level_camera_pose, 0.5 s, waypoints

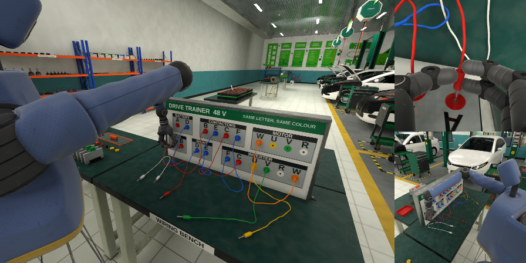R -190 540 1146, 14 99 5, -89 10 45, 4, tips 0 -15 159, 15 11 160, -15 13 161. Base. Camera 642, 0 34 94, 100 -1 0
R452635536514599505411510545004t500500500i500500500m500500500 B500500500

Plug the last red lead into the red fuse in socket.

R453634538514599505411510545000t500517489i500488493m500485492
